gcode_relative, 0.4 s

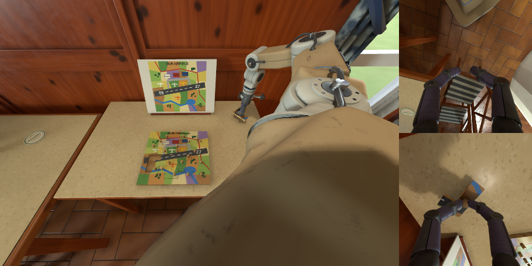R 240 -662 61, 1 0 -100, -43 90 0, 7, tips 0 -12 145, 0 11 146. L 279 372 148, 0 0 -100, -87 49 0, 18, tips 0 17 146, 0 -17 146. Base. Head -51 52. Camera 65 -60 612, 39 -48 -79, -78 -63 0

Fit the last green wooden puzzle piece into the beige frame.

T1 G91 G1 X29.1 Y81.4 Z18.1 A-0.6 B0.7 C-6.4 S0.0
